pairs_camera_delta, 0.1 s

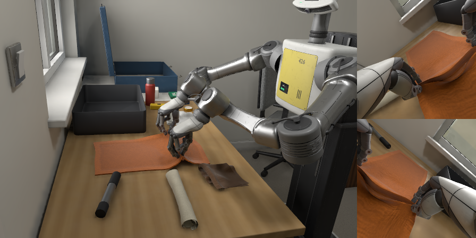R -46 52 1255, -5 93 36, -97 5 -26, 1, tips 18 44 133, 25 62 135, 7 61 135, -11 46 60. L 6 126 1072, -5 93 36, 97 -5 25, 2, tips 18 -44 133, 25 -63 135, 6 -62 134, -11 -46 60. Base. Camera 551, 5 -93 -36

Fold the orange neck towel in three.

R: position x=+1 y=-17 z=-5 rotation rx=+0.4 ry=+0.3 rz=-0.6 grip=-1 thumb thumb_x=+2 thumb_y=+22 thumb_z=-10 index index_x=-2 index_y=-12 index_z=-5 middle middle_x=-1 middle_y=-12 middle_z=-6 ring ring_x=+0 ring_y=+0 ring_z=+0 | L: position x=+2 y=-17 z=-7 rotation rx=+0.0 ry=+0.1 rz=-0.4 grip=-2 thumb thumb_x=+2 thumb_y=-24 thumb_z=-11 index index_x=-2 index_y=+13 index_z=-5 middle middle_x=+0 middle_y=+11 middle_z=-5 ring ring_x=+0 ring_y=+0 ring_z=+0 | base forward=+0 left=+0 turn_left=+0.0
